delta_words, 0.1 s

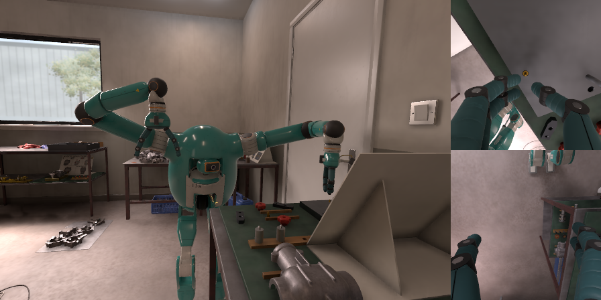R -249 95 781, 0 100 0, 98 0 18, 126, tips 0 -75 146, 12 74 147, -12 74 147. L 412 233 809, -2 100 -2, -35 -3 -94, 15, tips 0 17 146, 12 -15 147, -12 -15 147. Base. Camera 1178, 0 10 99, 100 -2 0

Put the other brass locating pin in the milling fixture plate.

R right 0 L left 10 up 4 near 4 cw 2 open 1t500500500i500500500m500500500 B500500500
